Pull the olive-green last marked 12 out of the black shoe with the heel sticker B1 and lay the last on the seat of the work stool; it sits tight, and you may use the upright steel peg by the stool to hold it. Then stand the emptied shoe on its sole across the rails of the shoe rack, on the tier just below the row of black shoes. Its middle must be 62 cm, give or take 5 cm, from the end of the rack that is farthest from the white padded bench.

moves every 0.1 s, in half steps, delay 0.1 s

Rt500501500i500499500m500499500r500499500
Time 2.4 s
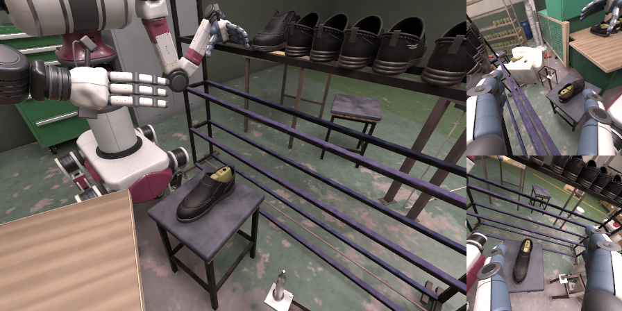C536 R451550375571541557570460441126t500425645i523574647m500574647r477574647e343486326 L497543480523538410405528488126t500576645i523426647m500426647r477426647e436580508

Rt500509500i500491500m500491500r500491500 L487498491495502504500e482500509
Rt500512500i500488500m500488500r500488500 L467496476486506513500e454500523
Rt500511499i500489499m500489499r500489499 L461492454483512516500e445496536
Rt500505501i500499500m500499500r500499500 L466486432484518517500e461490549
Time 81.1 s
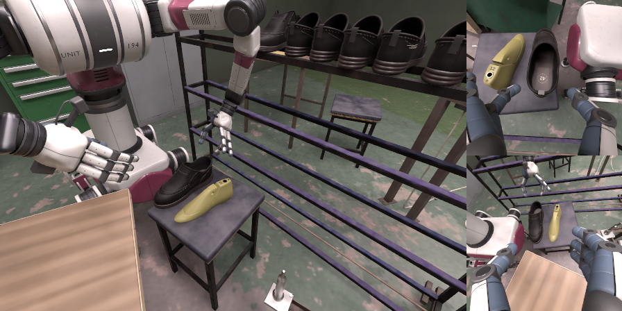C536 R431570347538565566579514440090t500445645i523553647m500553647r477553647e330530317 L476628444452574453430500572078t500549645i523398629m500453646r477397629e511513438

R491442435508496497500
R492456451507498499500
R496476473
R500494491
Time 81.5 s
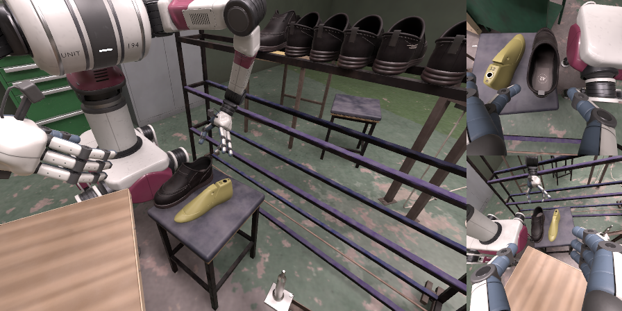C536 R430562338538562569580516442090t500445645i523553647m500553647r477553647e331527316 L476628444452574454431500572078t500549645i523398629m500453646r477397629e511513438

hold
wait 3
R500502500
R500504500
hold
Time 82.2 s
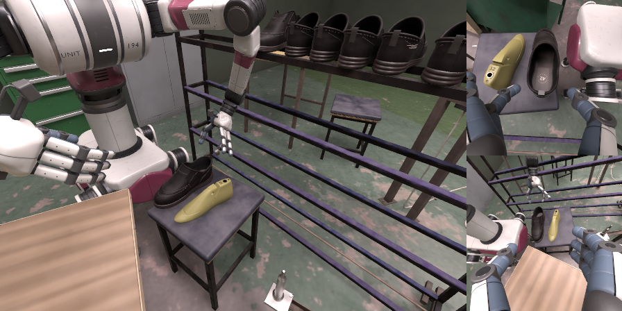C536 R430562338538562569580516442090t500445645i523553647m500553647r477553647e331528316 L476628444452574454431500572078t500549645i523398629m500453646r477397629e511513438

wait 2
Lt500502500i500501501m500498500r500501501
Lt500509502i500508507m500492502r500508507
Lt500517502i500518513m500487502r500518513
Lt500520501i500524515m500479500r500521513
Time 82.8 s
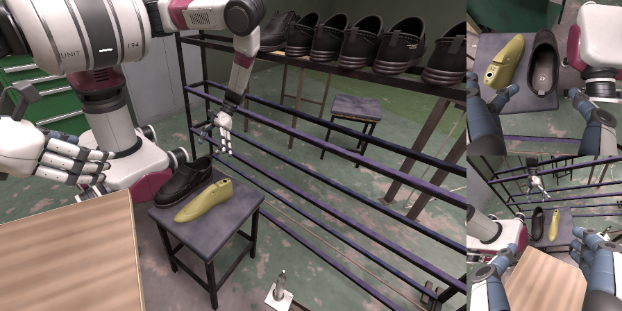C536 R430562338538562569580516442090t500445645i523553647m500553647r477553647e331528316 L476628444452574454431500572099t500559647i523409638m500443648r477409638e511513438

Lt500517499i500522511m500485499r500518510
Li500513506m500487498r500514506
Lt500508498m500493499
hold
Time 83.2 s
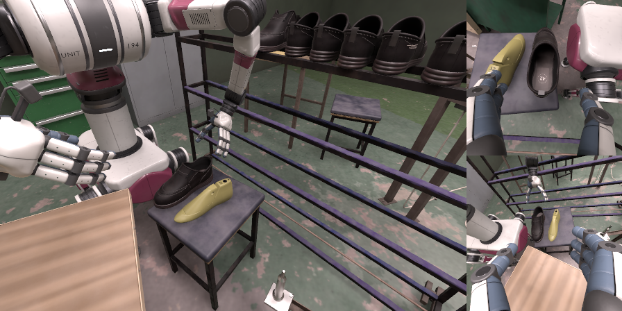C536 R430562338538562569580516442090t500445645i523553647m500553647r477553647e331528316 L476628444452574454431500572126t500573645i523425646m500427646r477425646e511513438

hold
L491528491499500502500t500490499i500510500m500510500r500509500
L482556484496500503500t500488500i500513500m500512500r500513500
L476568481495498504500t500488500i500512500m500511500r500512500
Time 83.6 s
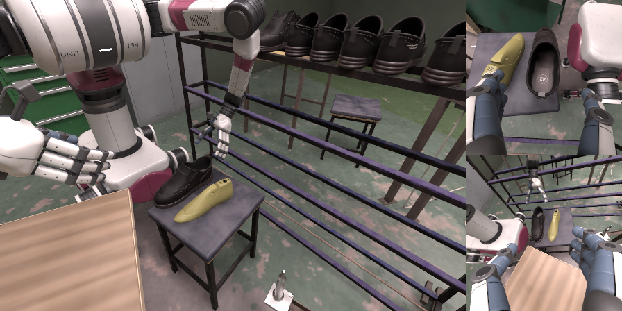C536 R430562338537562569580516442090t500445645i523553647m500553647r477553647e331528316 L474636441451573452430500572111t500566645i523436647m500436647r477436647e511519438

L477566479t500492500i500512500m500511500r500511500
L478560477499500502500t500493500i500505500m500510500r500505500
L477554479499500502500t500494500i500505500m500504500r500505500
L481550481497500501500t500494500i500504500m500503500r500504500
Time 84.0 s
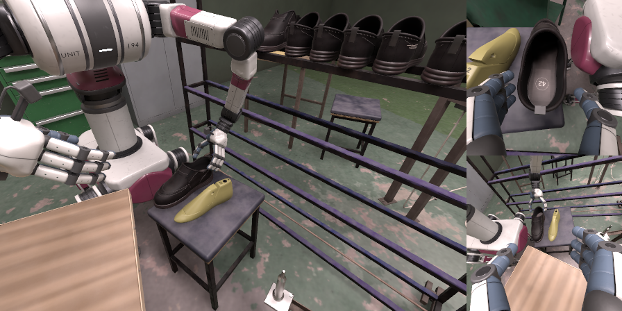C536 R430562338538562569580516442090t500445645i523553647m500553647r477553647e331528316 L469648437450571451430499572096t500559646i523444647m500445647r477443647e509532437

L483542484t500496501i500507500m500504500r500506500
L489524490t500502499i500502500m500502500r500502500
Lt500498499r500501500
Lt500487500i500506500m500507500r500507500
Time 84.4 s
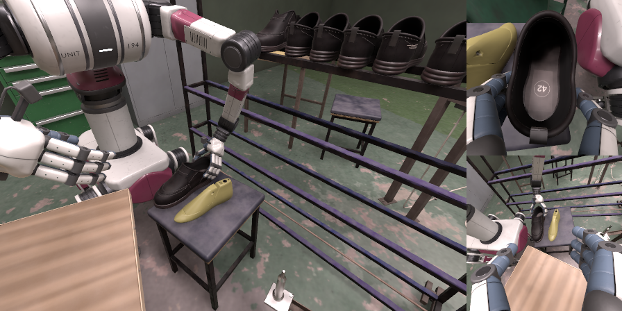C536 R430562338538562569580516442090t500445645i523553647m500553647r477553647e331528316 L467653435449571451430500572092t500557645i523448647m500448647r477447647e508538436

L500500500t500498500i500499500m500499500r500499500
Lt500498500i500503500m500502500r500503500
Lt500499499i500501500m500499500r500505500
Li500501500m500499500r500505500
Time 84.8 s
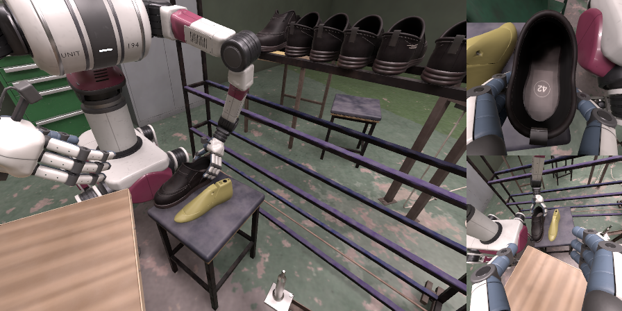C536 R430562338538562569580516442090t500445645i523553647m500553647r477553647e331528316 L467653435450571451430500572084t500552645i523450647m500449647r477451647e508538436

Lt500497500i500499500r500505500
Lt500497500r500505500
Lt500497500r500501500
Lt500497500r500499500
Lr500499500
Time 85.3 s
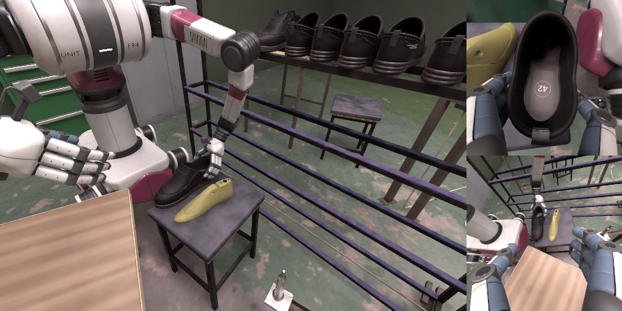C536 R430562338538562569580516442090t500445645i523553647m500553647r477553647e331528316 L467653435450571451430500572080t500547645i523449647m500449647r477454647e508538436

Lt500498500
Lt500498500
Lt500499500i500502500m500501500r500502500
Lt500486499i500509500m500508500r500509500
Lt500498500i500505500m500504500r500505500
Lt500504500i500501500m500504500r500499500
Lt500490499i500506500m500504500r500505500
Lt500472495i500514500m500512500r500513499
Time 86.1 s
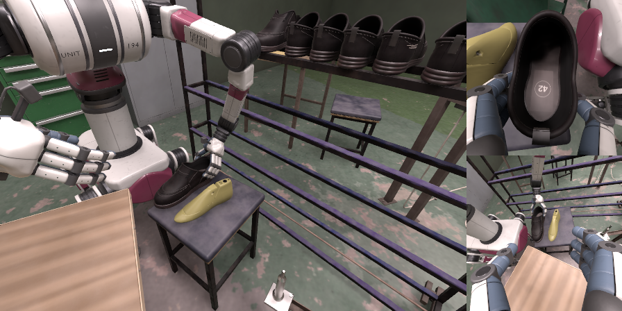C536 R430562338538562569580516442090t500445645i523553647m500553647r477553647e331528316 L467653435450571451430500572075t500546645i523452647m500453647r477456647e508538436

Lt500458488i500521498m500519498r500522497
Lt500460487i500522498m500520498r500522497
Lt500460486i500525497m500523497r500525496
Li500525497m500523497r500526496
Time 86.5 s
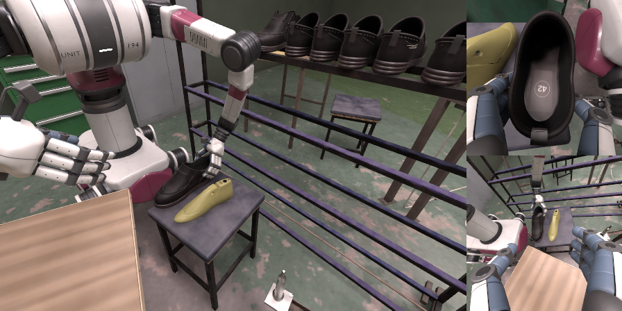C536 R430562338537562569580516442090t500445645i523553647m500553647r477553647e331528316 L467653435450571451430500572065t500537644i523455647m500455647r477458647e508538436

L500496500m500523497
L500482500t500464488
L500462500
L500440500
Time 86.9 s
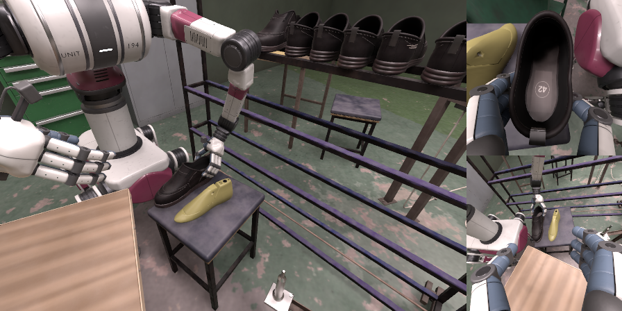C536 R430562338537562569580516442090t500445645i523553647m500553647r477553647e331528316 L467650435450571451430500572062t500537644i523456647m500457647r477460647e508534436

L500424500499500502500
L500412500
L500412500
L500422500
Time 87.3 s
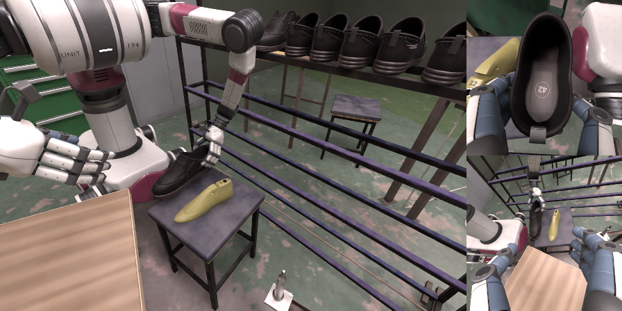C536 R430562338537562569580516442090t500445645i523553647m500553647r477553647e331528316 L467634435450572451430500572062t500537644i523456647m500457647r477460647e509517434

L500436500
L500462500
hold
hold
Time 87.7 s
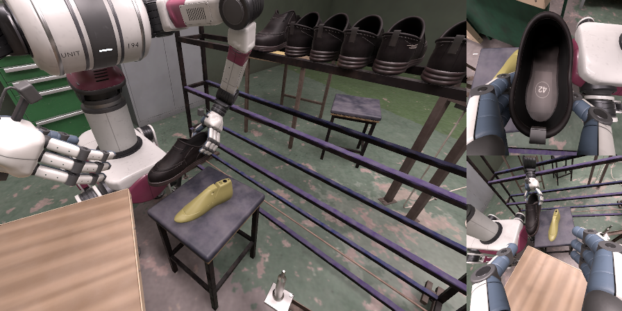C536 R430562338538562569580516442090t500445645i523553647m500553647r477553647e331528316 L467623435450572451430500572062t500537644i523456647m500457647r477460647e508508434

L500500500
L501498498499498502500
L505490487498488504500
L509482473496478503500
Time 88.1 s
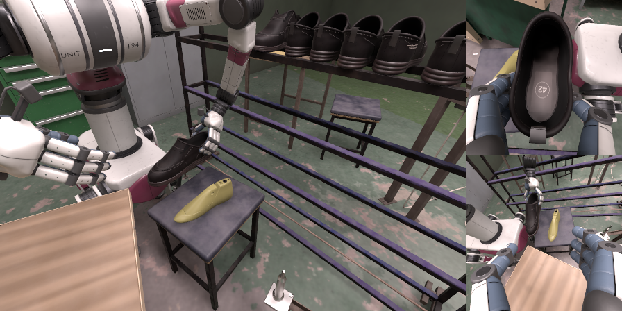C536 R430562338538562569580516442090t500445645i523553647m500553647r477553647e331528316 L467623434450571450429500571062t500537644i523456647m500457647r477460647e508508435

L514474460497470501500
L515470454497464501500
L516470452496462503500
L517470450496462503500
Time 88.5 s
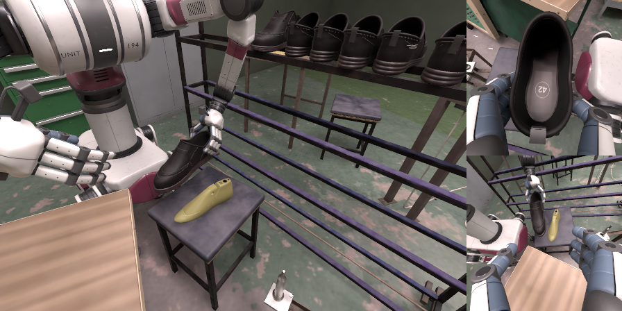C536 R430562338538562569580516442090t500445645i523553647m500553647r477553647e331528316 L470618425463571439414500552062t500537644i523456647m500457647r477460647e509502438

L517468450497462501500
L514468451496462500500
L514470451496462500500
L517470450497462501500
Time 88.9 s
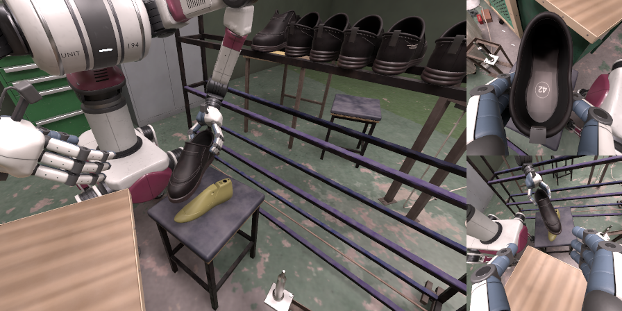C536 R430562338537562569580516442090t500445645i523553647m500553647r477553647e331528316 L474611414482570430403501525062t500537644i523456647m500457647r477460647e507496438

L517468450497462501500
L517468450496462500500
L515470449496464500500
L515470449496464500500
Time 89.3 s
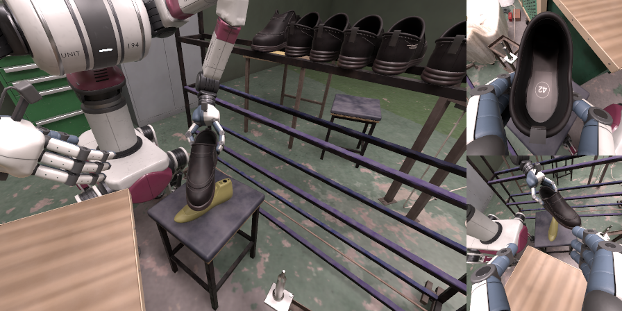C536 R430562338537562569580516442090t500445645i523553647m500553647r477553647e331528316 L479605403503569428400501497062t500537644i523456647m500457647r477460647e503490435

L515468449497462501500
L515468449497462501500
L518470448496462500500e457472470
Re502506501 L518470448496462500500e455474470
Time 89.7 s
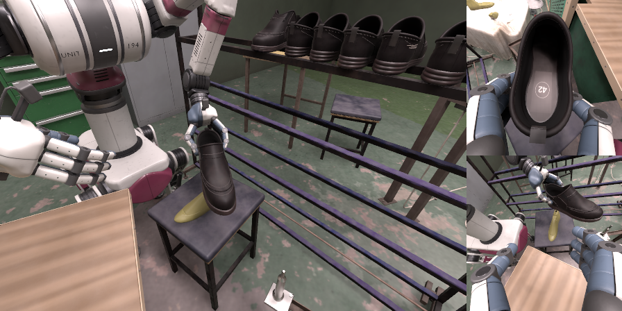C536 R430562338537562569580516442090t500445645i523553647m500553647r477553647e331527316 L483599392523569431405500469062t500537644i523456647m500457647r477460647e495483430

L518468457496462500500e459472479
L522470471498462499500e463476485
L531472492498462499500e473476495
L538474513498462499500e485482503
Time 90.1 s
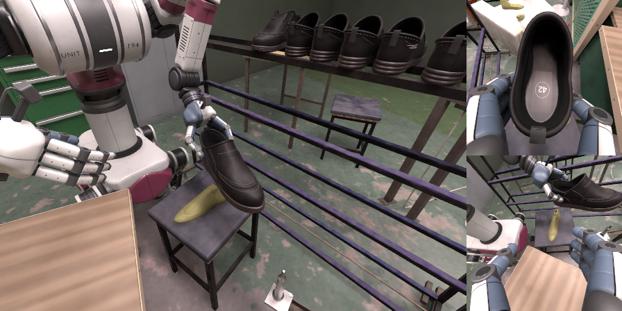C536 R430562338537562569580516442090t500445645i523553647m500553647r477553647e331528316 L488592384541568439418499443062t500537644i523456647m500457647r477460647e487476427

L547478540498462499500e499480515
Re499498502 L551480558501462498500e508484523
L547480570499462497500
L540488575501462498500
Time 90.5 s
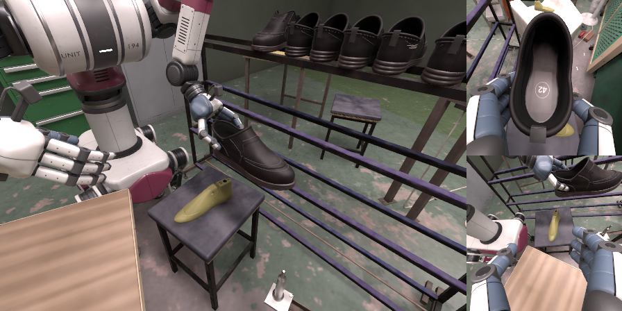C536 R430562338538562569580516442090t500445645i523553647m500553647r477553647e331528316 L498588394557568454438499422062t500537644i523456647m500457647r477460647e488472432

L533494567501462498500
L518496564499462497500
L505498559499462497500
L501502555501462498500
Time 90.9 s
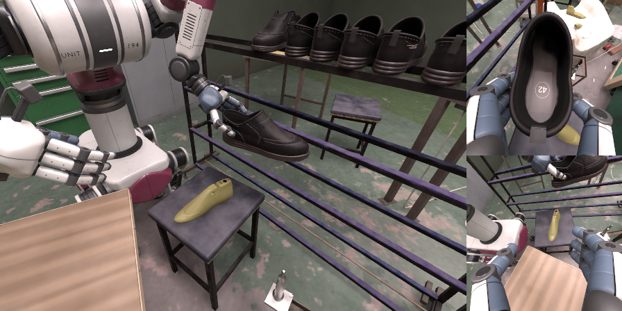C536 R430562338538562569580516442090t500445645i523553647m500553647r477553647e331528316 L504587409568568472462500408062t500537644i523456647m500457647r477460647e490472434

L497504553501462498500
Re500498500 L494506554498462499500e498514483
L495504552499462497500e498512487
L495504552501462498500
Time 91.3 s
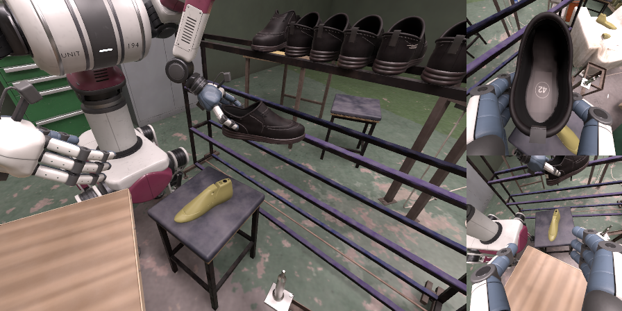C536 R430562338537562569580516442090t500445645i523553647m500553647r477553647e331528316 L503588421573568492490499401062t500537644i523456647m500457647r477460647e491475432

L499504554501462498500
L504506556500462500500
L516504560500460500500
L525504568501462498500
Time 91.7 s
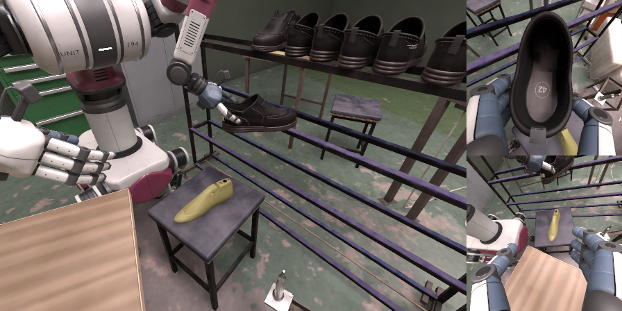C536 R430562338537562569580516442090t500445645i523553647m500553647r477553647e331528317 L504589434571569513519500402062t500537644i523456647m500457647r477460647e495477435

L538504570501464498500
L545506569501466498500
L551504567501470498500
L552502564501474498500
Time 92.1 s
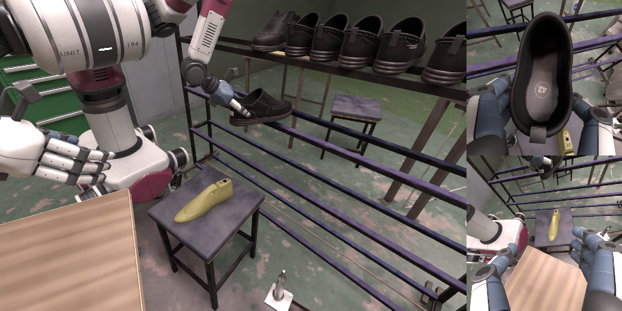C536 R430562338538562569580516442090t500445645i523553647m500553647r477553647e331528317 L513591449565569532544500410062t500537644i523456647m500457647r477460647e503477446

L552502561501476498500
L552502559502476496500
L552502557502476496500
L549504553501480498500
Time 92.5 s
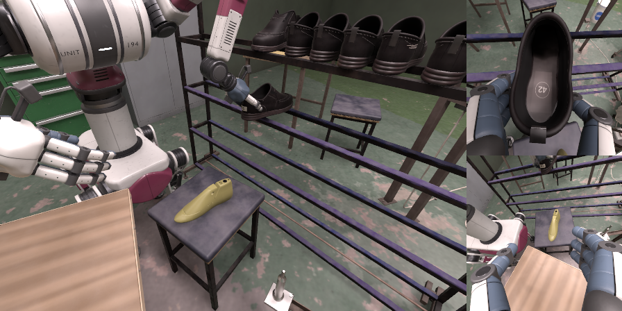C536 R430562338538562569580516442090t500445645i523553647m500553647r477553647e331528317 L524592463558569544560500420062t500537644i523456647m500457647r477460647e508476459

L538510543501486498500
L525516529501492498500
L517516516
L512516511
